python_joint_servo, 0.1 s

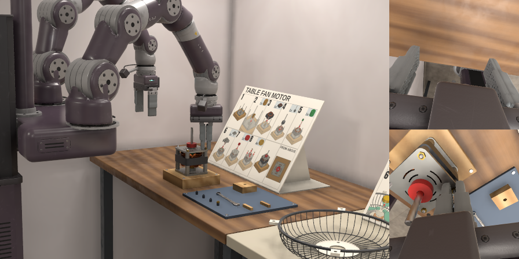R joints -21 33 28 80 -1 40 -41, 474 -31 111, 0 -2 -100, 89 -45 1, 7. L joints 16 13 32 95 0 40 -16, 422 290 173, 0 0 -100, 0 -100 0, 94. Torso joints 722. Base. Camera -441 -1586 493, 48 86 -18, 87 -49 2
right.servo_j([-0.372, 0.568, 0.483, 1.390, -0.026, 0.701, -0.708])
right.gripper.move(0.007)
left.servo_j([0.275, 0.220, 0.559, 1.654, 0.005, 0.704, -0.278])
left.gripper.move(0.094)
torso.move(0.722)
base.move(0.000, 0.000, 0.000)

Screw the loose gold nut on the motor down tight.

right.servo_j([-0.371, 0.569, 0.483, 1.386, -0.016, 0.704, -0.221])
right.gripper.move(0.000)
left.servo_j([0.276, 0.219, 0.560, 1.654, 0.005, 0.703, -0.279])
